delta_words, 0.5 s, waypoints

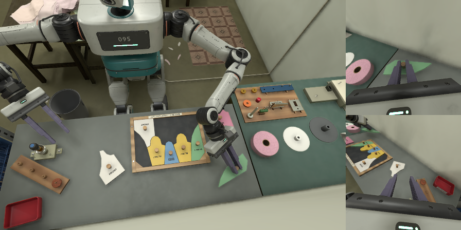R -373 647 235, 56 64 -52, -68 -1 -74, 44. L 291 733 142, 54 62 -57, -73 0 -68, 16. Base. Camera 805, 5 89 45, 100 -5 0

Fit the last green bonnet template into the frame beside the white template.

R right 0 L left 116 up 6 away 25 cw 34 close 16 B500500500
